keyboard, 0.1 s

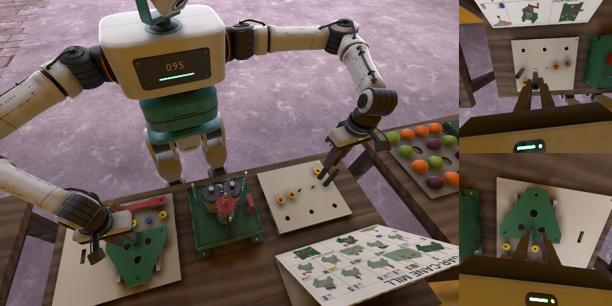R -310 687 154, 0 100 0, -97 0 -25, 28. L 351 569 374, 0 100 -1, -94 0 -35, 19. Base. Camera 760, 1 81 59, 100 -2 0

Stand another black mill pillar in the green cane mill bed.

L> a14 r16 s3 q2 x19
